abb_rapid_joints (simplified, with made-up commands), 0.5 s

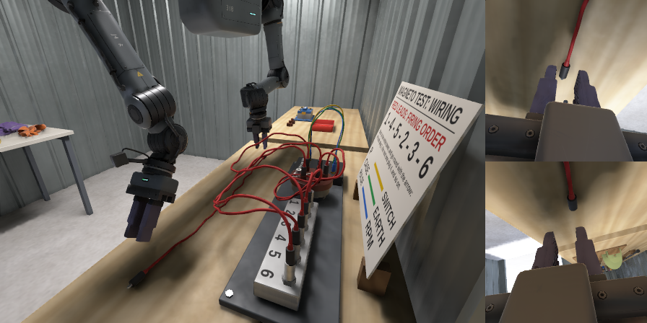R joints 30 72 -88 87 -22 -51 -10, 313 -623 85, 20 -60 -78, 97 22 8, 25. L joints 7 11 -85 94 51 -100 -40, 180 3 79, -1 21 -98, -95 -30 -5, 25. Torso joints 693. Base. Camera 717 -771 396, -59 71 -39, 77 63 -2
T_ROB_R: MoveAbsJ [30.2,72.0,-87.9,86.7,-22.0,-50.7,-9.9], v10, fine, tool0;
T_ROB_R: g_MoveTo 25.0;
T_ROB_L: MoveAbsJ [7.0,11.0,-84.6,94.5,50.6,-99.5,-39.6], v10, fine, tool0;
T_ROB_L: g_MoveTo 25.0;
Set_torso [692.7];
Set_base [0.0,0.0,0.0];

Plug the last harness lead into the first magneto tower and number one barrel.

T_ROB_R: MoveAbsJ [31.6,63.8,-85.8,79.0,-31.5,-54.1,-7.2], v80, fine, tool0;
T_ROB_L: MoveAbsJ [6.4,8.5,-82.5,88.0,47.1,-102.6,-42.7], v60, fine, tool0;
